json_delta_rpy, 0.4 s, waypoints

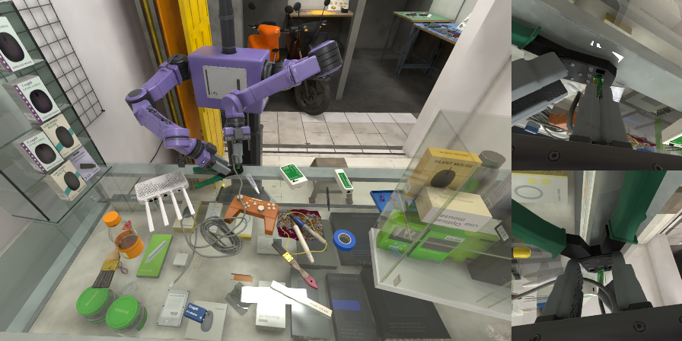R 488 111 1031, -32 60 -74, -88 -47 0, 34. L 454 153 1048, 51 18 -84, -48 87 -11, 4. Base. Camera 1098 389 1608, -72 -19 -67, -25 97 -1

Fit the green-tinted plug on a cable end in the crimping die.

{"right": {"position": {"x": 0.4, "y": -0.4, "z": -4.9}, "rotation": {"roll": -0.4, "pitch": 0.0, "yaw": 0.1}}, "left": {"position": {"x": -1.1, "y": -5.4, "z": -3.9}, "rotation": {"roll": 8.4, "pitch": -4.5, "yaw": 0.2}, "grip": 0.00}, "base": {"forward": 0.2, "left": 0.0, "turn_left": 0.0}}
